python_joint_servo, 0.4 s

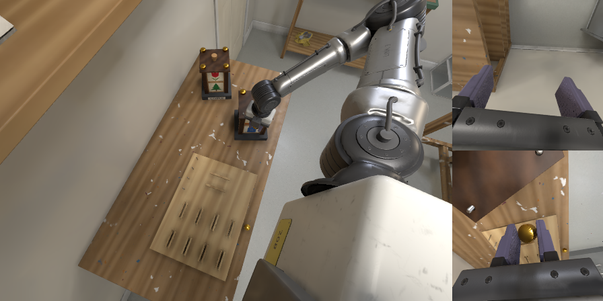R joints 78 94 -119 134 60 -61 -45, 245 -422 233, 0 1 -100, -100 -4 0, 27. L joints 75 101 -102 122 78 -66 23, 279 518 287, 0 0 -100, 0 100 0, 94. Torso joints 615. Base. Head -62 68. Camera 186 -50 858, 17 -33 -93, -89 -46 0
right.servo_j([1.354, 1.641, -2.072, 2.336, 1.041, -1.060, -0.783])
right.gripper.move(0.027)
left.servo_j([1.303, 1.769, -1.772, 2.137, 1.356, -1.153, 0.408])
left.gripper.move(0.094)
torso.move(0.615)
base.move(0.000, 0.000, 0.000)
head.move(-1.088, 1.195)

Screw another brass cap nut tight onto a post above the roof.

right.servo_j([1.403, 1.856, -2.011, 2.244, 1.206, -1.082, -1.440])
right.gripper.move(0.000)
left.servo_j([1.304, 1.769, -1.770, 2.137, 1.357, -1.157, 0.408])
torso.move(0.614)
